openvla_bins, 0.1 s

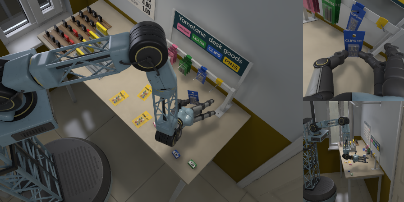R 205 12 1323, 50 -48 72, 86 20 -46, 28, tips 0 -27 176, 30 96 176, 0 24 178, -30 108 170. Base. Camera 2087, 4 -50 -86

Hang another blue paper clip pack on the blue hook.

123 120 131 142 130 142 21 128 128 128 128 128 128 128 128 128 128 128 128 128 128 128
